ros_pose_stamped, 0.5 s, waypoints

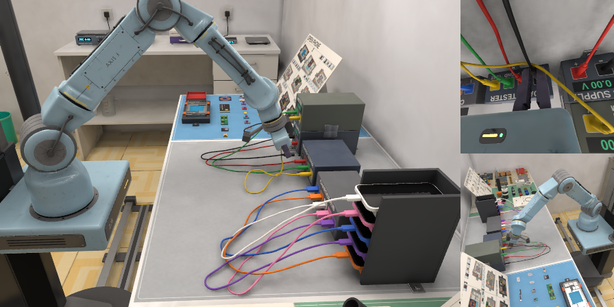R 663 124 44, 42 0 -91, 0 100 0, 9. Base. Camera 461 -761 532, 4 87 -48, 100 -4 0
pose: {position: {x: 0.6633, y: 0.1239, z: 0.0442}, orientation: {x: 0.000, y: 0.977, z: -0.001, w: 0.214}}
gripper: {position: 0.0088}
base: {forward: 0.0000, left: 0.0000, turn_left: 0.000}

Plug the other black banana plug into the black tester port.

pose: {position: {x: 0.6780, y: 0.1236, z: 0.0402}, orientation: {x: 0.000, y: 0.977, z: -0.001, w: 0.214}}
gripper: {position: 0.0002}
base: {forward: 0.0000, left: 0.0001, turn_left: 0.000}
